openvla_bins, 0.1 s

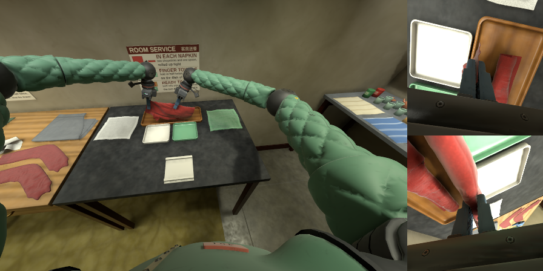R -179 -184 864, -50 77 39, 11 50 -86, 9. L -337 -177 838, -19 78 59, -11 -62 78, 2. Base. Head -7 46. Camera 1432, 0 -69 -73

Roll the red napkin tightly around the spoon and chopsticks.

128 128 127 129 126 129 12 128 127 126 128 128 129 7 128 128 128 128 128
